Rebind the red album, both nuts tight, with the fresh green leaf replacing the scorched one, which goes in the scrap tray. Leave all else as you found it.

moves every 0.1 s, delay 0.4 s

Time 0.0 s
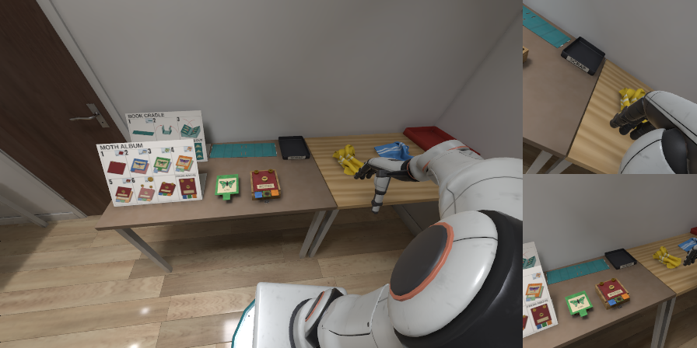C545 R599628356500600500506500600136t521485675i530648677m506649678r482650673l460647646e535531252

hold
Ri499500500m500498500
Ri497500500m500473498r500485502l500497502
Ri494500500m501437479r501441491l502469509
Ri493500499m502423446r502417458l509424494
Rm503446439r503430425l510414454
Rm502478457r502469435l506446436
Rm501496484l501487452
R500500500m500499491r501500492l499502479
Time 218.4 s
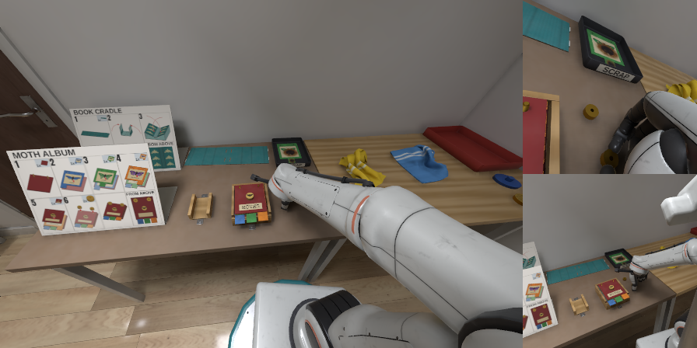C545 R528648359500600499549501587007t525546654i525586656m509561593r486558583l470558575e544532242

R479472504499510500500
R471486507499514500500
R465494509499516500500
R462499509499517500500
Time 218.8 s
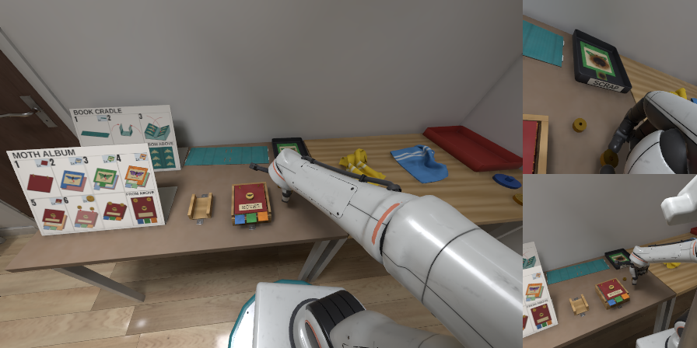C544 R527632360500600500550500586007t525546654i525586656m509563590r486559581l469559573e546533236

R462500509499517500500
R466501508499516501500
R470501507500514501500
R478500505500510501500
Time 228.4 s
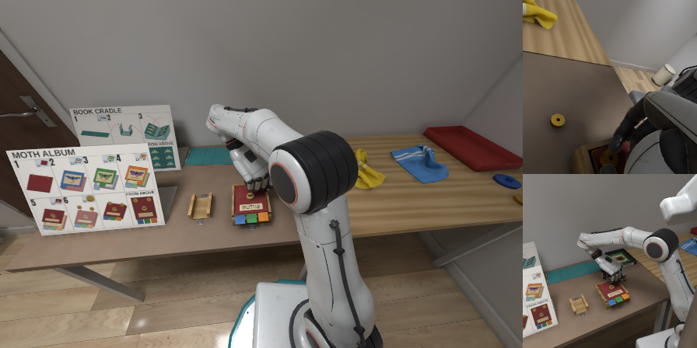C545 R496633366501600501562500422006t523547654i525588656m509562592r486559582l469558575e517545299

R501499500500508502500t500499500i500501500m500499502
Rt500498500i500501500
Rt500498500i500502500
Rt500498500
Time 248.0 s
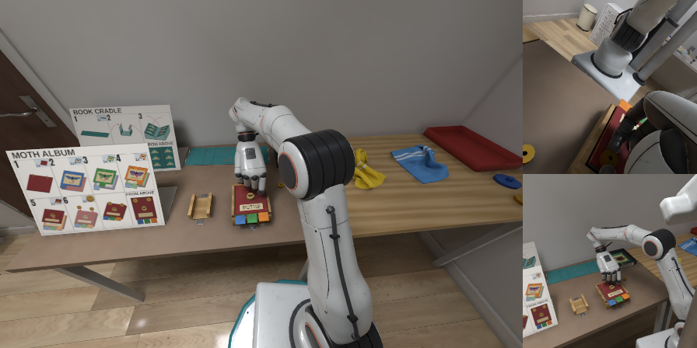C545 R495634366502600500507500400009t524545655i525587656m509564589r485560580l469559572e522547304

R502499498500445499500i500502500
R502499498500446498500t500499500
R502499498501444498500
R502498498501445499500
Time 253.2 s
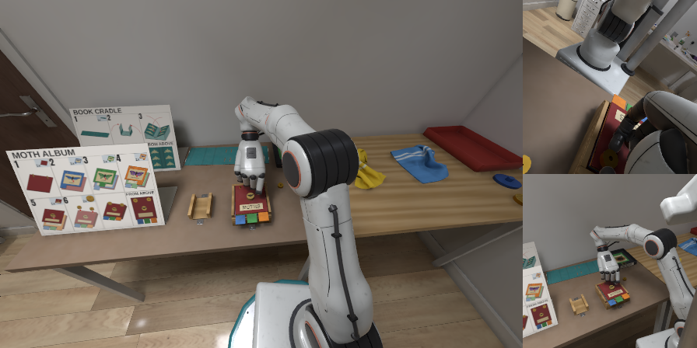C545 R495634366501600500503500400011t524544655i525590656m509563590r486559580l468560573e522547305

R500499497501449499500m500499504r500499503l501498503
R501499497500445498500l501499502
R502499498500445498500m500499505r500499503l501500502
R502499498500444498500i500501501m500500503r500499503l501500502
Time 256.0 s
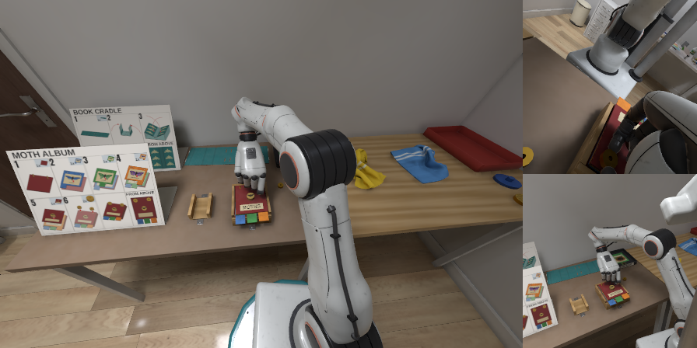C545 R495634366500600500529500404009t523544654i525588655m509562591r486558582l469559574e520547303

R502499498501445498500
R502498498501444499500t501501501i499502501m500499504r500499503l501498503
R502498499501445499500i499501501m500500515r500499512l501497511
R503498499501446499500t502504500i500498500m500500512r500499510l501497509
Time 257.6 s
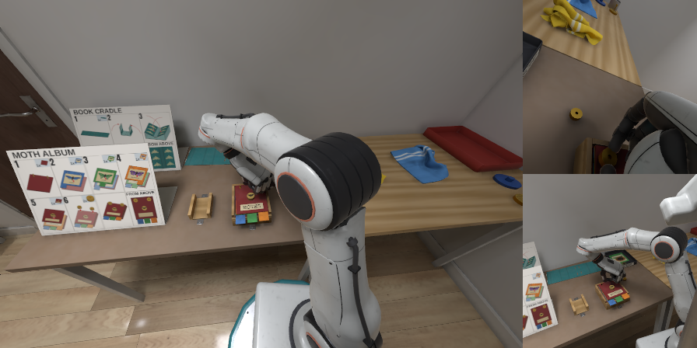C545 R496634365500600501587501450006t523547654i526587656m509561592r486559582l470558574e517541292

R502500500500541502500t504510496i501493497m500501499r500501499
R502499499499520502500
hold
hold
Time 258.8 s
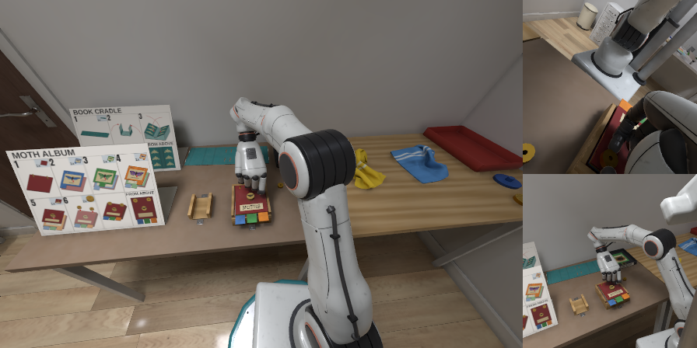C545 R495634366499600500535500406010t522544655i525588655m509564589r486561580l469559572e519546303

R502499498501444498500
R502499499501444499500t502504500i499500501m499498516r500496514l501496512
R502498499501445499500i499497501
R502498499501448499500t502504499i500498500m500499512
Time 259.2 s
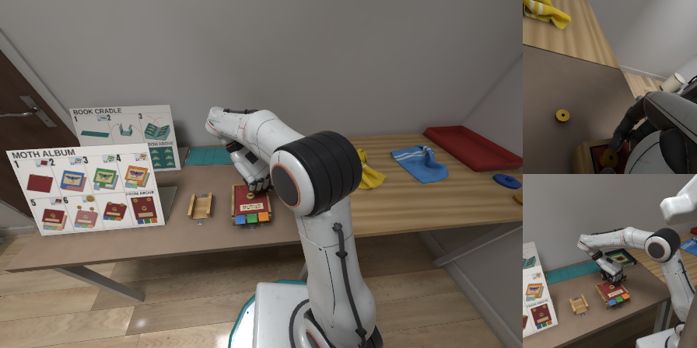C545 R496634365499600500592501462013t522543654i525590655m509564589r486561580l469559572e518540290

R502499499501465500500t501506497i501495498m500501499r500501499l500501499
R502499499501487500500t501510496i501491496m500500495r500500496l501501496
R501499500501516500500r500500496
R500499500501540500500i501492497m500500496r500500496l501501497
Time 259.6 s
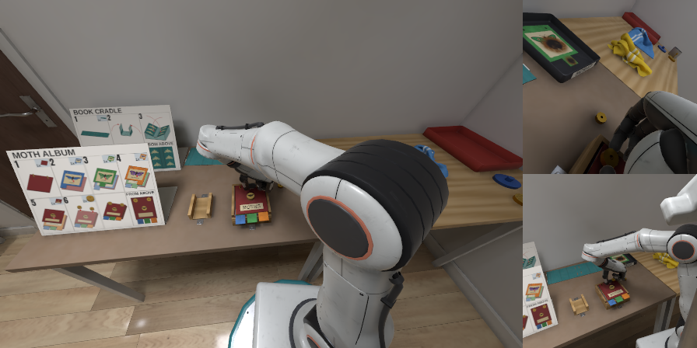C545 R497634365500600499591500541009t524546655i525590656m509561604r486557593l470555584e528533271

R499500500500550500500m500500496r500501496l501501497
R499500500499551500500t503509497i501492497m500500496r500501496l501501497
R499501501499552501500m500500496r500501496l500501497
R499501502499551501500t504509496m500500496r500501496l500501497
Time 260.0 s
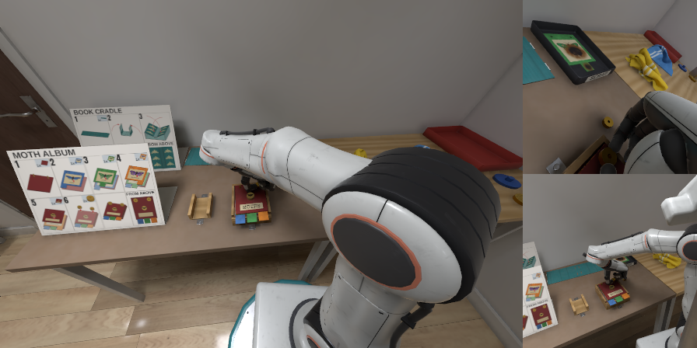C545 R497634365500600501597500525005t523548654i525587655m509562599r486557588l470557580e526534275

R501500502499532501500i501494498m500500496r499501496l500501497
R502500502499511500500t506507497i501495498m500501496l500501497
Rt506506498i501496498r499502498
Rt506505498m500502498
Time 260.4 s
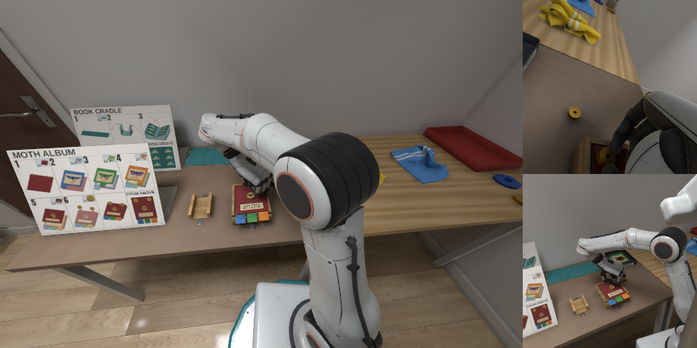C545 R496634365500600501587500451004t520549654i525586655m509562593r486558583l470558575e517541292

R501499500500500500500i500497499r500502499l500500499
hold
Rt505507498i501495499r500501499
hold
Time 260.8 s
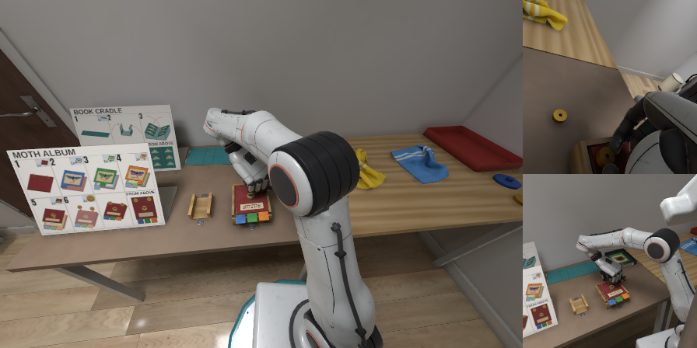C545 R495634365501600500582499443004t521549653i526586655m509563589r486560580l469559573e517542294

hold
R504500502500501501500t502503499i500498499
R505500503t500499500i500500499
R506499503500486501500t500499500i500501500
R505500502500465500500t501498500i500502500
R504499500500452500500t502499500i500502500
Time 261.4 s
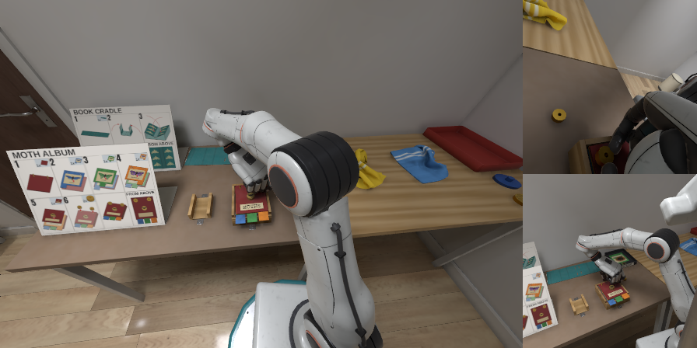C545 R495634364501600500582499442004t523549654i526586655m509564589r486561579l469559572e517542294

R503498500500448500500t503501500i499502501m500498508r500497507l501498506
R503498500501448500500t502505499i500497500m500498515r500496513l501496512
R502499499501449500500t502510497i501493498m500499510r500498508l501498508
R502499498501464500500t502513496i502489496m500501499r500501499l501501500
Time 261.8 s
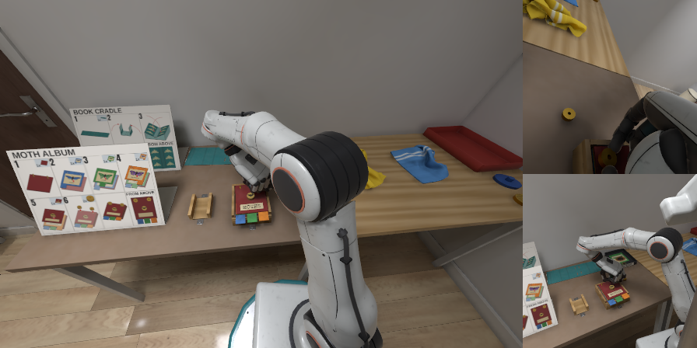C545 R496634365500600500596500473009t522546654i525588655m509564589r486561579l469559572e519538285

R502499498501485500500m500500495r500500496l501501496
R501499499501511500500t499511496m500500496r500501496l501501497
R500499499501535500500m500500496r500501496l501501497
R499500500500548500500m500500496r500501496l500501497
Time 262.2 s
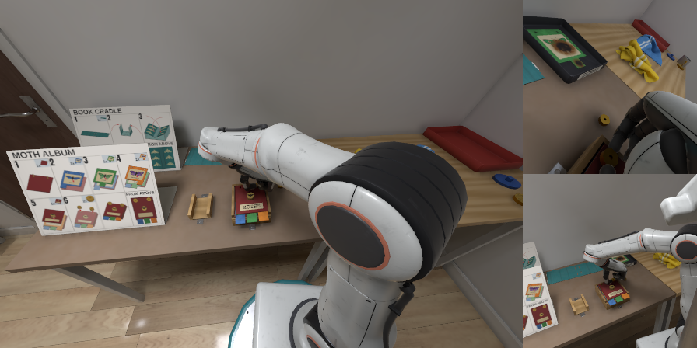C545 R497634366500600499588500547007t525547654i525589656m509562601r486558590l469556581e530532269

R499501500499551501500m500500496r500501496l500501497
R500501500499551501500m500501496r499501497l500501497
R500500501499552501500
R500500502499551501500t505509496i501493497m500502498r499502498l500501498
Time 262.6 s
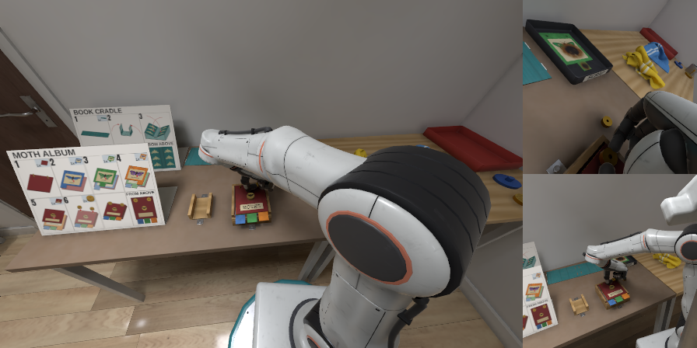C545 R497634365500600501598500522006t523548655i525588656m509562594r486559584l470558576e523535278

R501500503499550501500t506508497i501495498m500501499
R502500503499535501500t506506497i500496498
R504500503499516501500t506505498i500498499
Rt507504499i500499500
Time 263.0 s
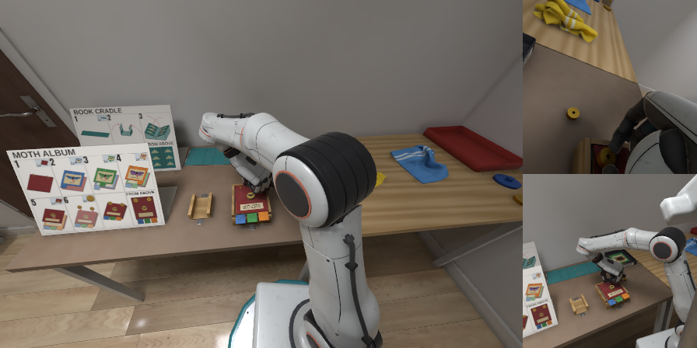C545 R496634365500600501585500447004t520549654i526585655m509563590r486560580l469559573e517542295

Rt507503499i500500501
R501499499500500500500i500501501
hold
hold
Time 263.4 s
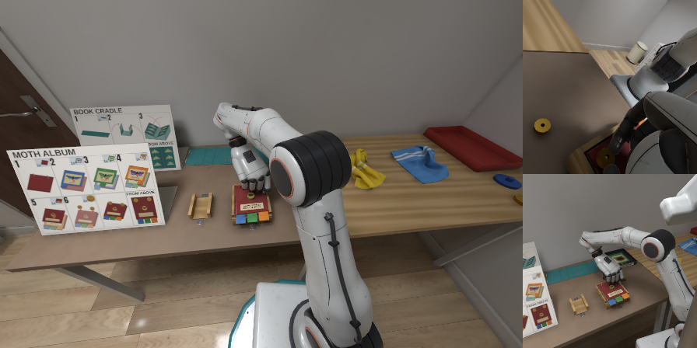C545 R495634365501600500557500418004t519549654i526585654m509564589r485561579l469560572e517545300

Rt503503499i500499499
Rm500500501l501500501
R504499501t503502499i500500499m500499502r500500501l501499501
R506499502500501501500t503497500i499504501m500498507r500499502l500500504
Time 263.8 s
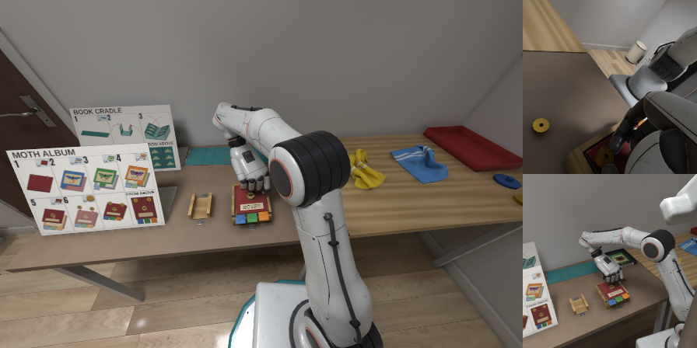C545 R494634365501600500557499418005t521548654i525586656m509564589r485561579l469560572e517545300

R506499503t503492501i499507501m500501510r500499507l501497509
R505499502t504492502i499508502m500499513r500497511l501497510
Rt502494501i499505501m500499510
Ri499504501r500498506l501499504
Rt500497500r500500503
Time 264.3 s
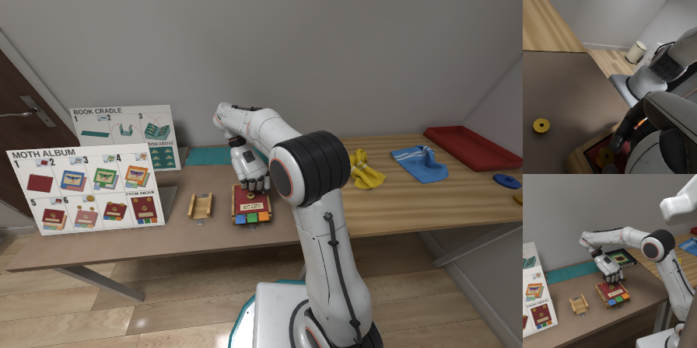C545 R495634365501600500557499418009t521545654i525588655m509562594r485560581l469559575e517545300

Rr500500502
R501498499
R501495499t500501500
R501489499
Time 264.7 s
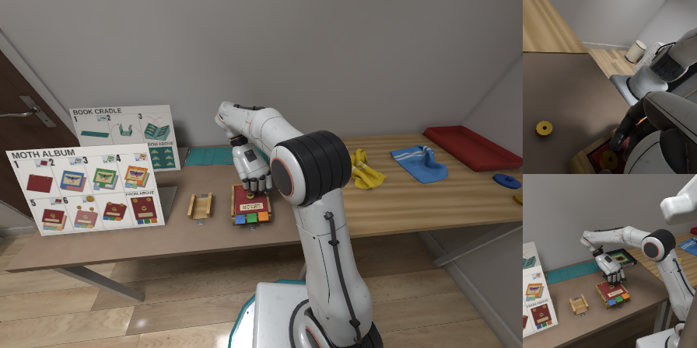C545 R496634366501600500557500418018t524538655i524594656m509562605r486557592l470556584e517545301

R501482499i500499500
R501483499501491500500
R501491498500474500500
R501498497500463500500
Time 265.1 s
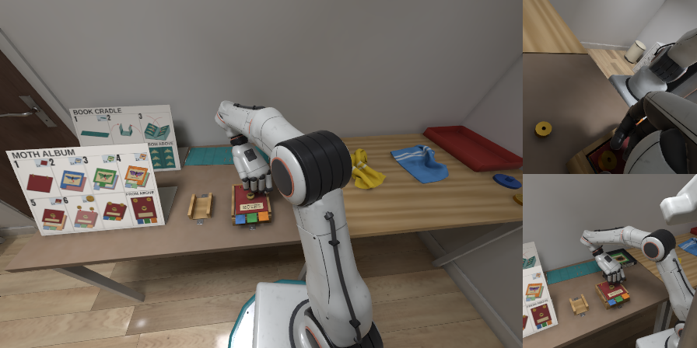C545 R496632366500600500557500418019t524538655i524596657m509562606r486557594l470556585e518545300

R502499498500460499500
R502499498501459499500
R502499499501459499500
R504498500501467499500
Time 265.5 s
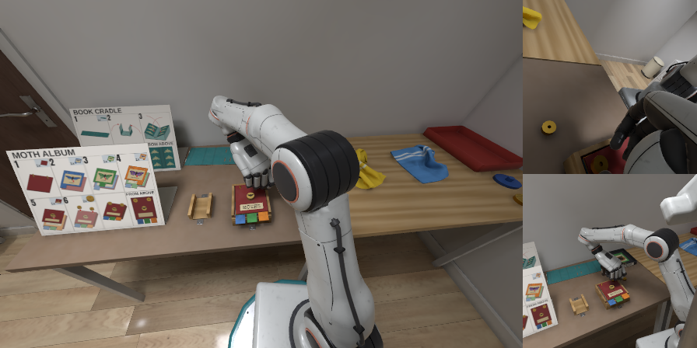C545 R496628365499600500580500440019t524538655i524595657m509562606r486557594l470556585e518542294

R506498502501479499500
R510499504500484500500
R513500505500484500500
R516499506501483500500
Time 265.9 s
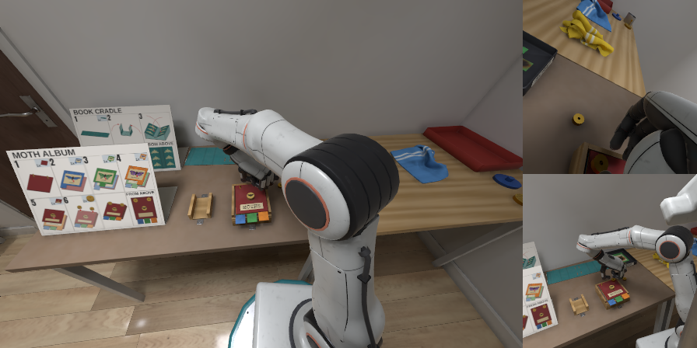C545 R497628366500600500600500494019t524538655i524595657m509562606r486557594l470556585e522536281

R516498507501482500500
R516498507501481500500
R516499506501482500500
R517499506501482499500
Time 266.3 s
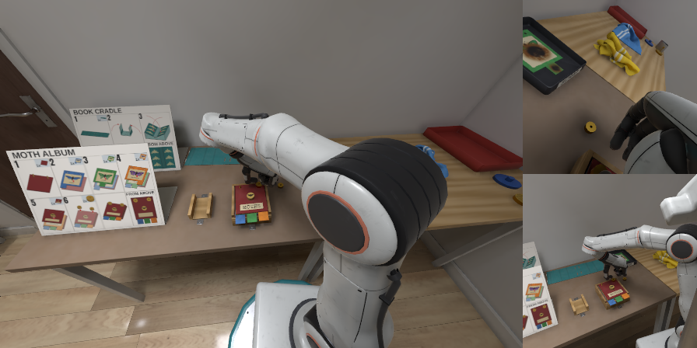C545 R502628368500600500598500519019t524538655i524595657m509562606r486557594l470556585e527534275

R516499507501482499500
R516499507501482500500
R516499507501481500500
R515499506501481500500
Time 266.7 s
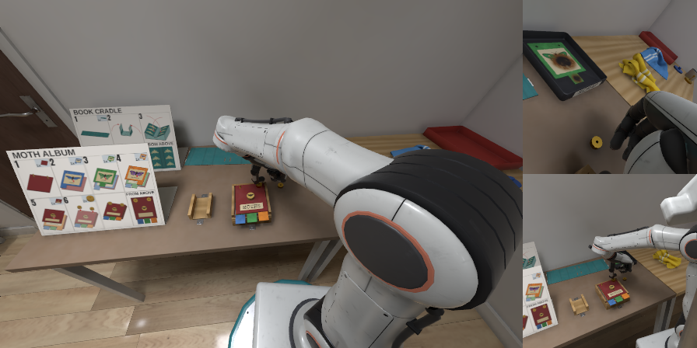C545 R508628371500600499589500546019t524538655i524595657m509562606r486557594l470556585e533532268

R515500506501482500500
R514502506501482500500
R511504505501482500500
R510512504502485500500
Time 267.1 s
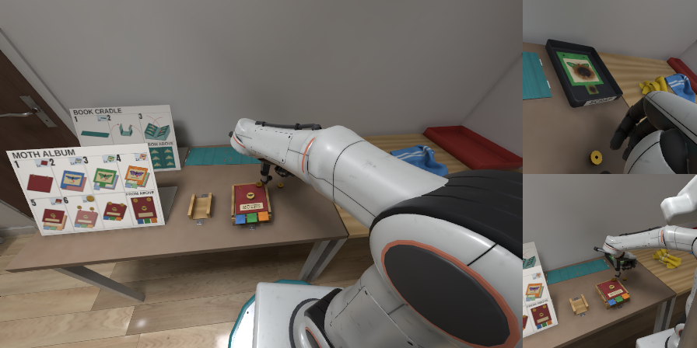C545 R515628374500600499572500570019t524538655i524595657m509562606r486557594l470556585e538531260

R511525504501492500500
R509529504501497500500
R504523502
R501514500
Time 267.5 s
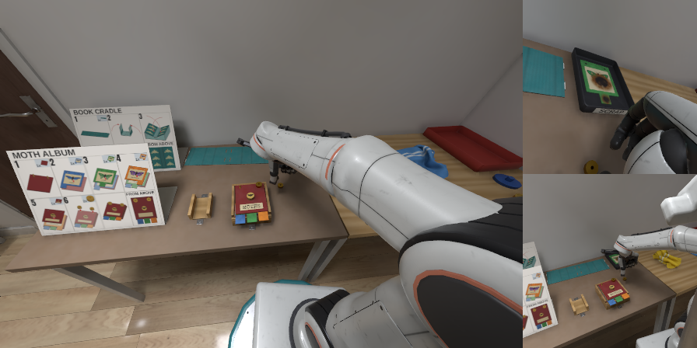C545 R519631377500600499551500586019t524538655i524595657m509562606r486557594l470556585e540531255

hold
R501500499
hold
hold
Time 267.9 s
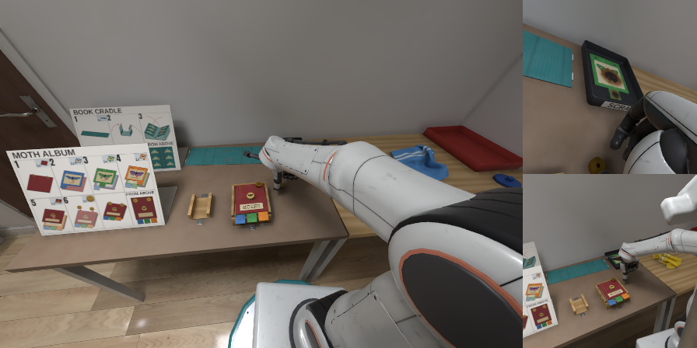C545 R522641378500600500549500587019t524538655i524595657m509562606r486557594l470556585e539531259

R500506500
R500512500
R500514500
R500513500
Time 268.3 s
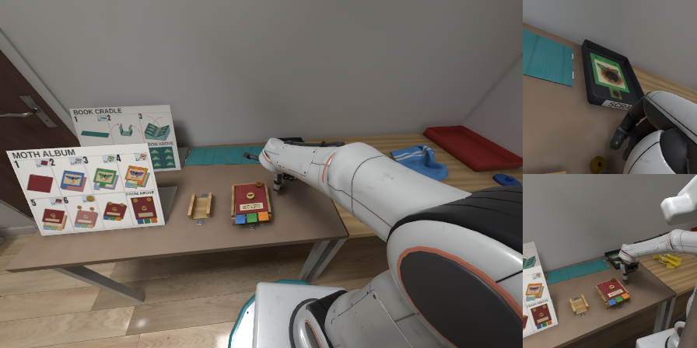C545 R522641378500600500549500587019t524538655i524595657m509562606r486557594l470556585e539531258

R501511499
R501508499
hold
R500501499
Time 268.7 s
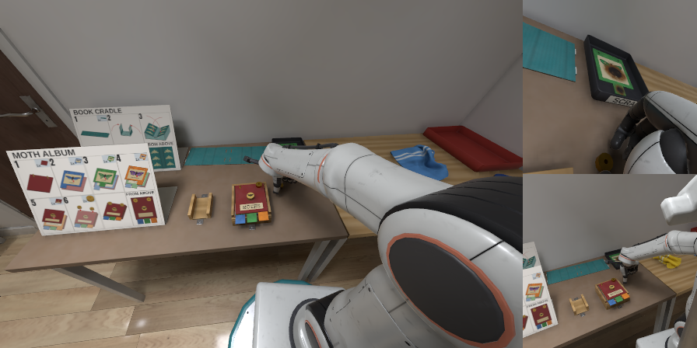C545 R521647378500600500549500587019t524538655i524595657m509562606r486557594l470556585e538531262

Rt500502499i500497500
Rt500504499i500495500
Rt500504500
Rt500503500i500495500
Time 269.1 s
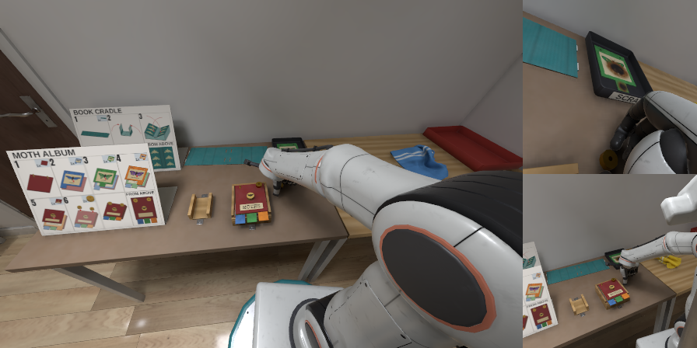C545 R522649378500600500549499587018t524538655i524595656m509562606r486557594l470556585e537531262

Rt500502500i500496500
Rt500502500i500496501
Rt500503500
Rt500499500i500500501
Rt501502498i501497498m500500498r500500499l500500499
